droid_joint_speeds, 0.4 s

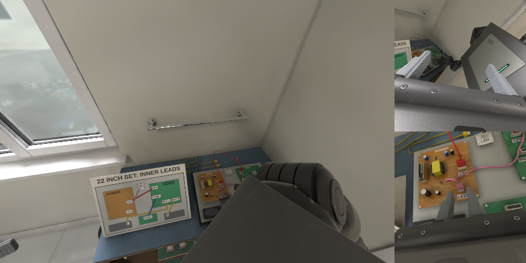R joints -40 29 -28 132 69 -42 8, 243 -413 87, 60 -42 -68, -58 -82 0, 25. L joints 40 52 -15 140 -44 37 -66, 310 127 534, -26 -96 -7, -90 21 38, 110. Torso joints 856. Base. Head -46 38. Camera 111 -63 785, 55 -56 -61, -72 -70 0

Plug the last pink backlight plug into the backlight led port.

[-0.12, -0.41, 0.74, 0.41, -0.32, -0.29, -1.56, 0.77, 0.01, -0.01, -0.01, 0.00, -0.01, -0.01, -0.01, 0.00, 0.003, 0.000, 0.000, 0.000, 0.00, 0.00]
